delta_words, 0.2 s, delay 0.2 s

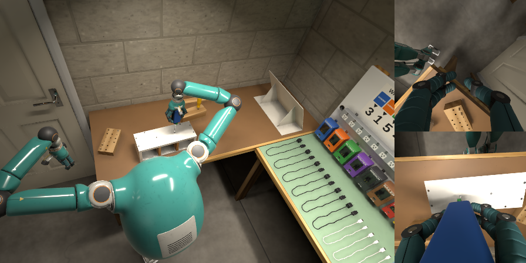R -2 976 893, 0 100 1, -93 1 -37, 35, tips 0 -26 145, 12 25 146, -12 27 146. L -525 1056 600, -1 100 1, -89 -1 46, 14, tips 0 16 146, 12 -15 147, -12 -15 147. Base. Camera 1234, 9 77 64, 99 -12 0

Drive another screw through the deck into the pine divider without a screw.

R right 1 down 14 away 1 tipnear 1 cw 1 close 15t500535483i500472489m500470488 L away 1 tipaway 0 open 1i500500500m500501500 B500500500
